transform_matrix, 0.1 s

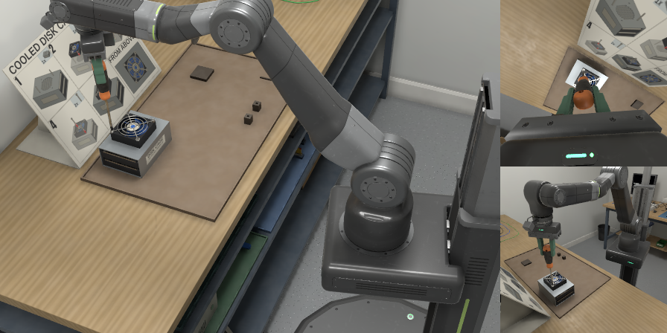R 701 -159 270, 0 0 -100, 32 -95 0, 33. Base. Camera 130 1134 1317, 13 -70 -70, -99 -15 -3
matrix: 0.947 0.321 0.000 0.701 0.321 -0.947 0.000 -0.159 0.000 0.000 -1.000 0.270; gripper: 0.033
base: 0.000 0.000 0.000

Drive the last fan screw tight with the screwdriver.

matrix: 0.988 0.153 -0.001 0.700 0.153 -0.988 0.001 -0.158 -0.001 -0.001 -1.000 0.266; gripper: 0.000
